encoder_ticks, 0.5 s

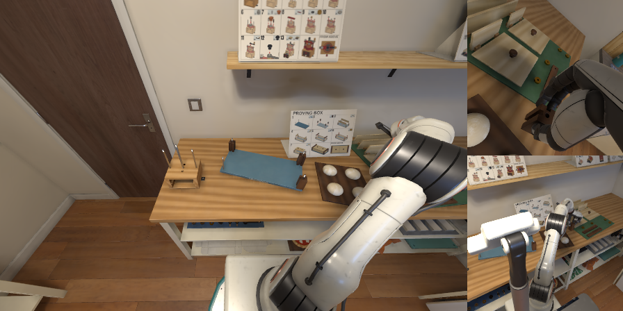R joints 48 31 80 -46 48 43, 510 -592 1048, 1 -2 -100, 11 -99 2, 30, tips 21 41 176, 34 91 178, 9 93 177, -15 61 80, -31 60 72. Torso joints 544. Base. Head 0 44. Camera 23 156 1615, 72 0 -69, 0 -100 0
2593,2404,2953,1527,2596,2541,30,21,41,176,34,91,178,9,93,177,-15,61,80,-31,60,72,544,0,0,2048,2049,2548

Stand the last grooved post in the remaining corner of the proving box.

2593,2405,2953,1529,2597,2538,15,25,73,165,31,73,172,8,77,172,-15,62,79,-31,59,72,544,0,28,2048,2049,2548
